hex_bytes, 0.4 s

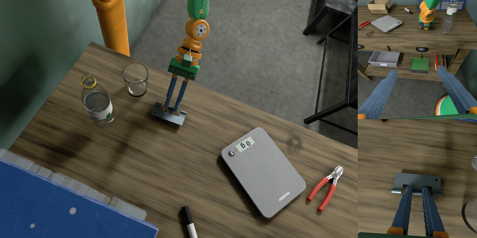R 54 614 317, -22 73 -65, -95 1 33, 18. L 223 445 746, -18 56 -81, -98 -2 21, 80. Camera 645, 11 91 40, 99 -12 0

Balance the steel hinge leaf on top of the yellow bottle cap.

7DD8008117FF810805D2B7F88017F3800800800000
